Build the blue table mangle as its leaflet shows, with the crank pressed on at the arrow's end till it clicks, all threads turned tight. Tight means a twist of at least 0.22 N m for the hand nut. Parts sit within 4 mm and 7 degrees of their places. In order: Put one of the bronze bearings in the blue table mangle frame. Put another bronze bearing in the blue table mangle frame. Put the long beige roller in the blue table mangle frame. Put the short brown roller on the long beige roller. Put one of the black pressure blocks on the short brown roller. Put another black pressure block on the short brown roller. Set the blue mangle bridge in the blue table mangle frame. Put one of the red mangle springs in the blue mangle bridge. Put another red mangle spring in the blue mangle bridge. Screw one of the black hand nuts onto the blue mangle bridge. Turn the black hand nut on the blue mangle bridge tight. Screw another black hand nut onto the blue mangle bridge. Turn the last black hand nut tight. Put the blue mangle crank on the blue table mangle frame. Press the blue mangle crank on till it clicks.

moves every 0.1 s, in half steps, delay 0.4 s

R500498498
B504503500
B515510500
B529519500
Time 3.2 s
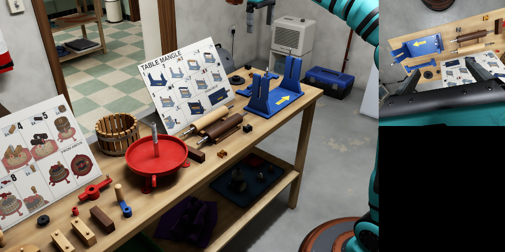C533 R563599560500600500429500430110

B539525500
B541526501
B534522501
B521514500
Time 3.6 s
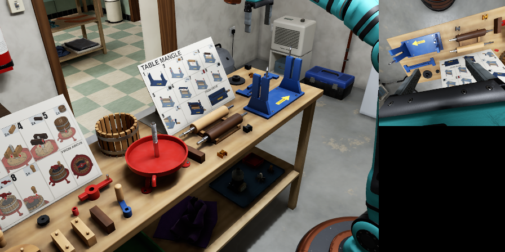C533 R560599561500600500429500430110

R508494494
hold
hold
hold
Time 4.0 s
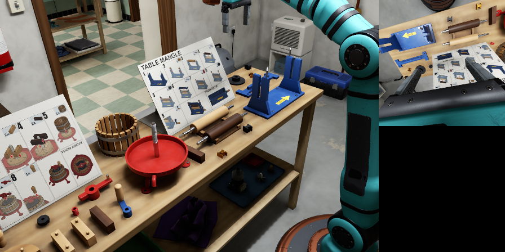C533 R541599565500600500429500430110

hold
hold
hold
R499512484500508500500
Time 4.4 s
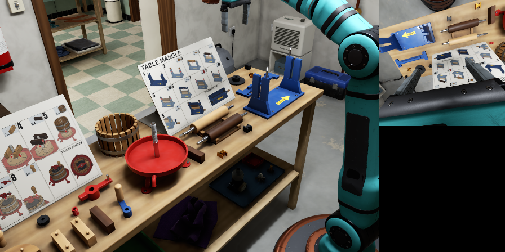C533 R541599565500600500429500430110

R495528466498518500500
R490554438494536500500
R485574415492548500460
R482592399492558502460
R482598391492562502460
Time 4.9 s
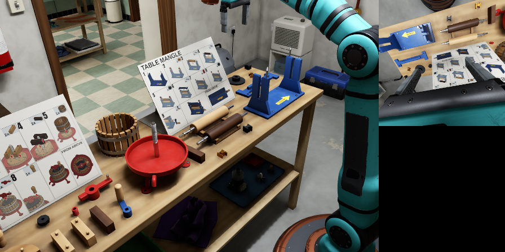C533 R541599565500600500428500430110

R482600389492564502460
R482600389490566500500
R480602391490566500500
R480600389490566502500
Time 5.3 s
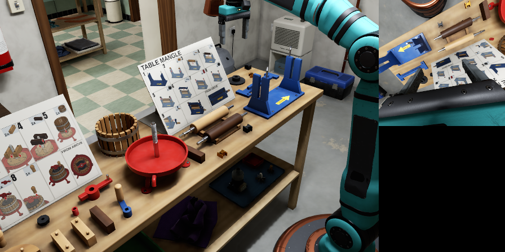C533 R538610554500600496414498449084

R480600389490564502500
R482600389490564502500
R482602389490564502500
R482602391490564502500
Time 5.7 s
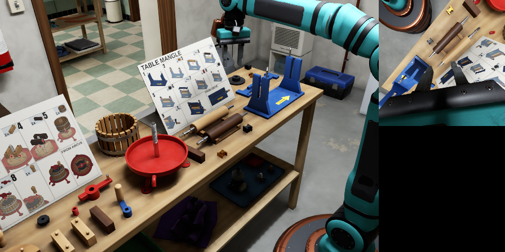C533 R535627536498600492401496484044

R480600391490564502500
R480600393490564500500
R480602399490564500500
R483602409492562500500
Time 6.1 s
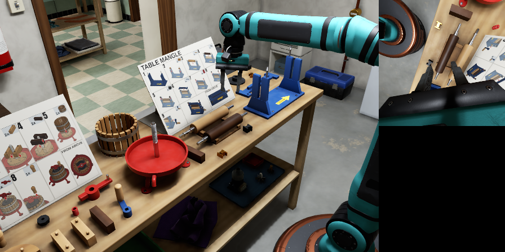C533 R532644518493599488402496520044

R489594432494552502500
R494580454494538502500
R497554478496522502500
R500532490
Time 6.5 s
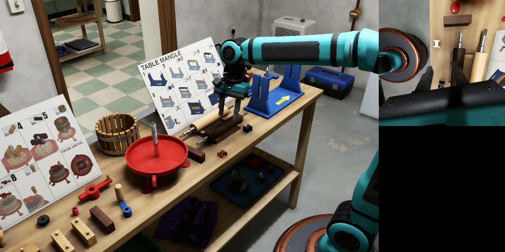C533 R529661501489598486416498554044

R500514498
hold
hold
hold
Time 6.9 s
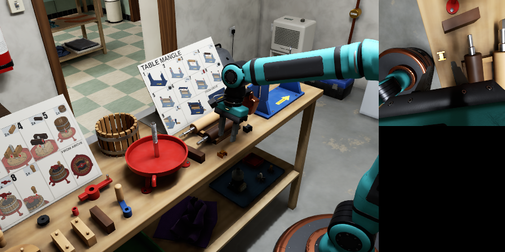C533 R527675492485598486432500573044

hold
hold
hold
hold
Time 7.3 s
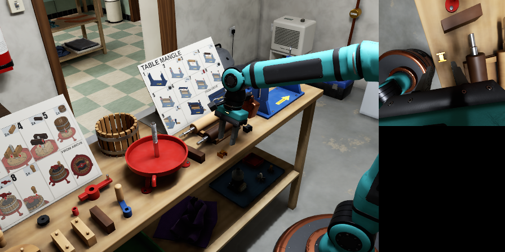C533 R527677491484598486433500574044

R502498498
R502496498
hold
R502496498
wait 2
R502514498
R502534500
R502556500
R500566500
R500556500
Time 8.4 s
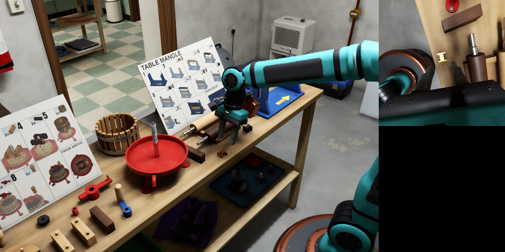C533 R527677491484598486433500574044

R502538498
R502518500
hold
hold
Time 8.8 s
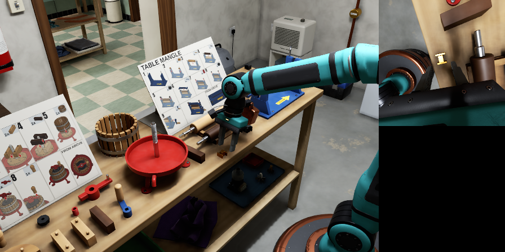C533 R527686491485598486433500574044

hold
hold
R502498498500500500460
R502498498500500500460
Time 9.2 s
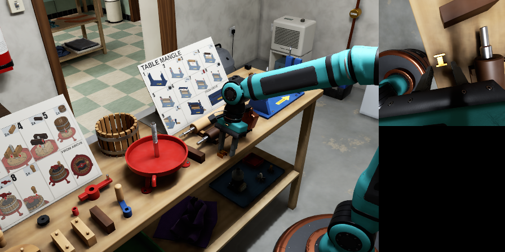C533 R527690491484598486433500574044

R502498498500500500460
hold
R504486500
R508468504
R525440515
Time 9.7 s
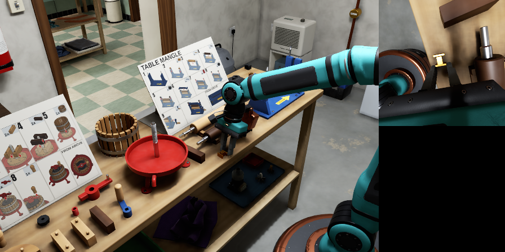C533 R527690491485598486433500574025

R551414528
R578396545
R602390560502498500500
R613392572
R617394580
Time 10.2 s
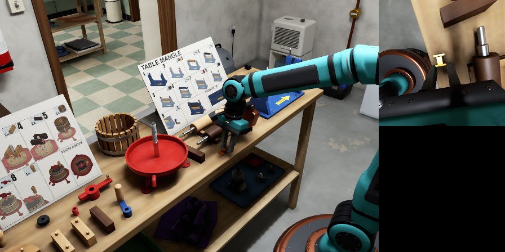C533 R528686492485598486433500574025

R611394590500498498500
R602394602
R588396613500498498500
R575398625500498498500
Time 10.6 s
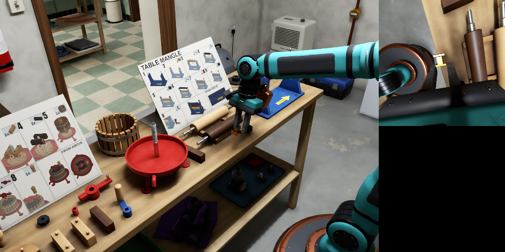C533 R543669501484598486433499574025

R563400632500496498500
R551402642
R541410648
R534422651
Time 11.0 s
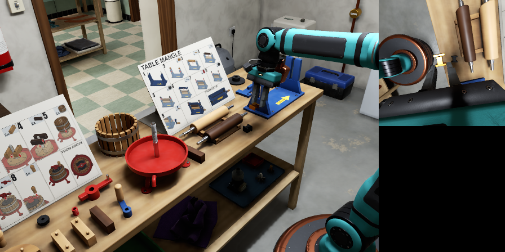C533 R559652517484598486432500573025

R529456643502498500500
R525502625
R519542593500496500500
R512566558500498500500
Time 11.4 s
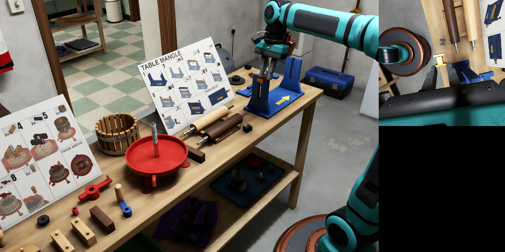C533 R568637539485598485431500572025

R505564528
R502548510
R500524502
hold
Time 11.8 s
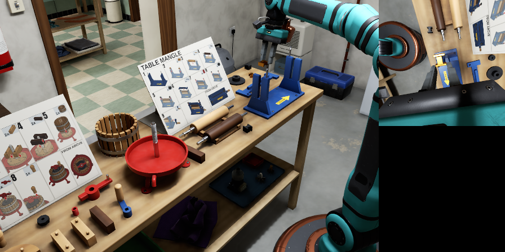C533 R572634560485598485430500571025

hold
hold
hold
hold
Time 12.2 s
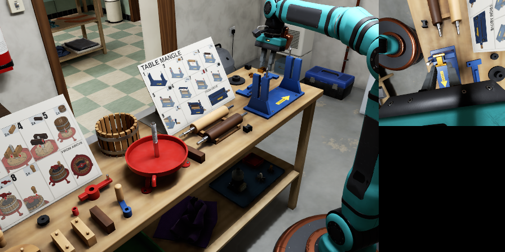C533 R572643564485598485430500571025

hold
hold
hold
R500498496
hold
R498496496
R498496496
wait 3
R500502498502498500500
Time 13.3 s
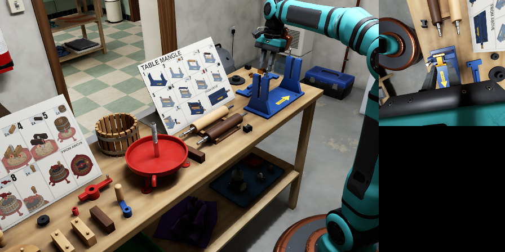C533 R572643564485598485430500571025

R500510498502496498500
R500522498
R500534498
R500552498502498500500
R500568498
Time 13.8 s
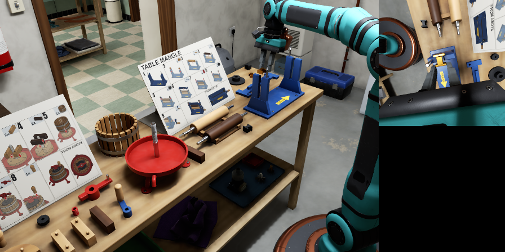C533 R572643564485598486429500571025

R500580498
R500586496
R500588496
R500584496
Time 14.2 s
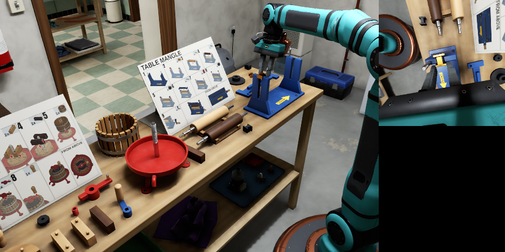C533 R572650564486598486428500570025

R500568496
R500546496
R500524498
hold
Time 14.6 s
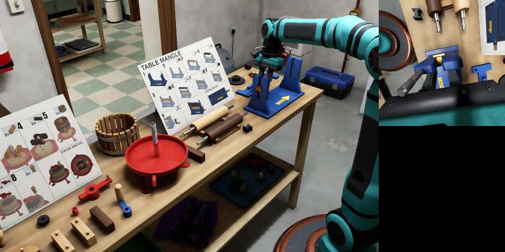C533 R572664564486598486428499569025

hold
hold
hold
R500498496500500500511
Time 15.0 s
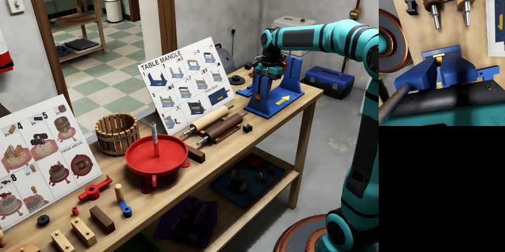C533 R572672564486598487428499569025

hold
hold
hold
hold
hold
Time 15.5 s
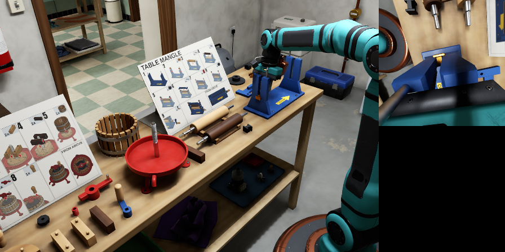C533 R572672564486598487428499569036

R502470500
R506440506
R507402520500492500500
R509388540500482500500
R507414580500470500500
R506456618498462500508
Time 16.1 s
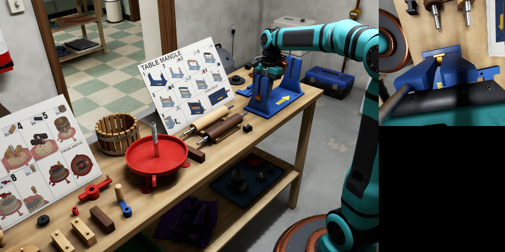C533 R572671564486598487428499569036

R504498650498456500500
R504522666498454500500
R506532672500454500500
R506534672500456500500
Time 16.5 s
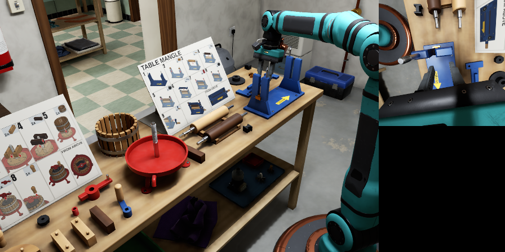C533 R573655572488598486421499562036

R506536672500456500500
R506536670500456500500
R504536670500456500500
R504536670500456500500
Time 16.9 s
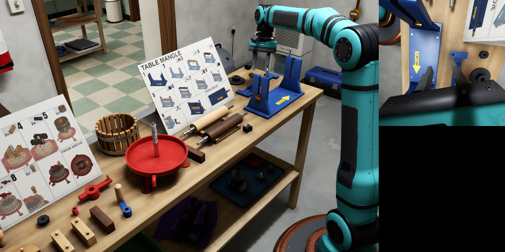C533 R574658599492598482408500540044

R504538668500456500500
R506544660500456500500
R505554626500462500500
R503558584500470500500
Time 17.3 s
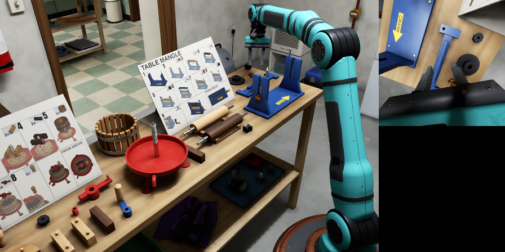C533 R574664627497598480401500516044

R500548542
R499530516502492500500
R500514504
hold
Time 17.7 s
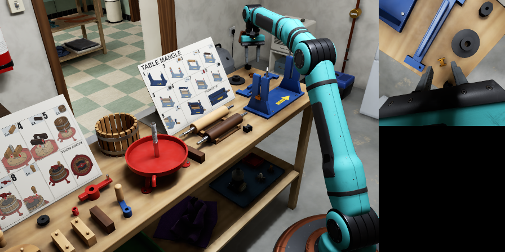C533 R575672652502598479400500492044

hold
hold
hold
hold
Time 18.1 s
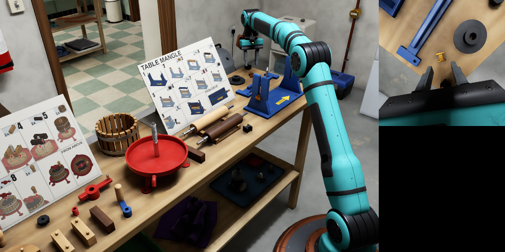C533 R575677656503598479401500487044

hold
R500514496
R500532496
R500554496
R500564498
R500554498
R500536498
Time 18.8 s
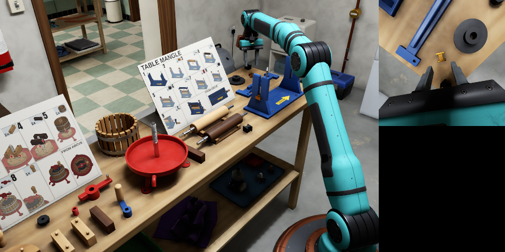C533 R575678656503598479401500487044

R500516496
hold
hold
hold
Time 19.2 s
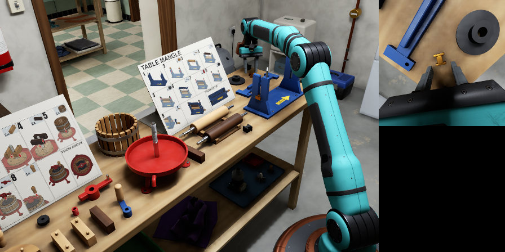C533 R575688656503598479401500487044

hold
R500496498500500500460
R500496498500500500460
R500496498500500500466
hold
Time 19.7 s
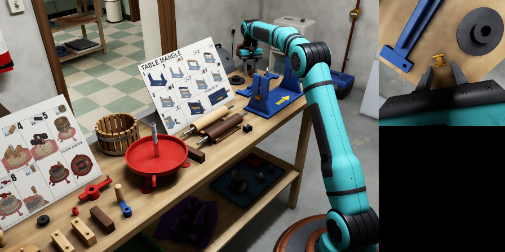C533 R575690656503598479401500487044

R500486498
R500466498
R500432496502496500500
R502394496500488500500
R506366490500472500500
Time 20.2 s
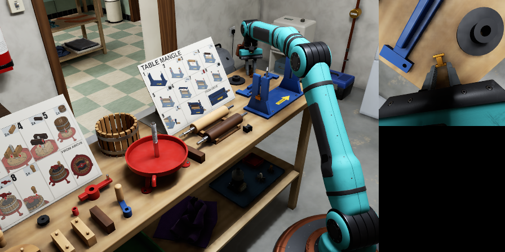C533 R575690656503598479401500487025

R513354482500454500500
R523358467500436500500
R534368447500424500500
R545380428500418500500
